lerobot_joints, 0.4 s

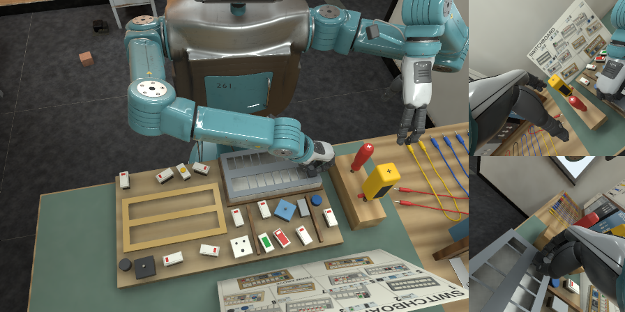R joints 117 -1 -103 83 120 -44 -21, 432 165 84, -2 0 -100, -10 100 0, 17, tips 15 30 124, 21 61 125, 4 62 125. L joints 103 65 -39 123 87 -112 51, 431 309 279, 0 0 -100, -100 0 0, 96, tips 15 12 123, 21 -106 124, 4 -106 125. Torso joints 208. Camera 842 -78 854, -51 5 -86, 9 100 0
{"right_j1.pos": 116.8, "right_j2.pos": -1.4, "right_j3.pos": -102.8, "right_j4.pos": 82.7, "right_j5.pos": 119.9, "right_j6.pos": -43.9, "right_j7.pos": -21.2, "right_grip.pos": 17, "right_thumb_x.pos": 14.9, "right_thumb_y.pos": 30.0, "right_thumb_z.pos": 124.1, "right_index_x.pos": 21.4, "right_index_y.pos": 61.1, "right_index_z.pos": 125.5, "right_middle_x.pos": 4.1, "right_middle_y.pos": 62.2, "right_middle_z.pos": 125.0, "left_j1.pos": 103.2, "left_j2.pos": 65.0, "left_j3.pos": -39.0, "left_j4.pos": 123.1, "left_j5.pos": 86.8, "left_j6.pos": -112.3, "left_j7.pos": 50.9, "left_grip.pos": 100, "left_thumb_x.pos": 15.2, "left_thumb_y.pos": 12.0, "left_thumb_z.pos": 123.1, "left_index_x.pos": 21.2, "left_index_y.pos": -105.7, "left_index_z.pos": 124.2, "left_middle_x.pos": 4.1, "left_middle_y.pos": -106.2, "left_middle_z.pos": 125.3, "t1.pos": 208.2}

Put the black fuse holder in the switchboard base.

{"right_j1.pos": 116.8, "right_j2.pos": -1.4, "right_j3.pos": -102.8, "right_j4.pos": 82.7, "right_j5.pos": 119.8, "right_j6.pos": -43.9, "right_j7.pos": -21.2, "right_grip.pos": 25, "right_thumb_x.pos": 14.9, "right_thumb_y.pos": 25.6, "right_thumb_z.pos": 124.3, "right_index_x.pos": 21.5, "right_index_y.pos": 65.3, "right_index_z.pos": 125.7, "right_middle_x.pos": 4.1, "right_middle_y.pos": 66.1, "right_middle_z.pos": 125.1, "left_j1.pos": 103.3, "left_j2.pos": 65.0, "left_j3.pos": -39.0, "left_j4.pos": 123.1, "left_j5.pos": 86.8, "left_j6.pos": -112.3, "left_j7.pos": 50.9, "left_grip.pos": 100, "left_thumb_x.pos": 15.2, "left_thumb_y.pos": 12.0, "left_thumb_z.pos": 123.1, "left_index_x.pos": 21.2, "left_index_y.pos": -105.7, "left_index_z.pos": 124.2, "left_middle_x.pos": 4.1, "left_middle_y.pos": -106.2, "left_middle_z.pos": 125.3, "t1.pos": 208.2}
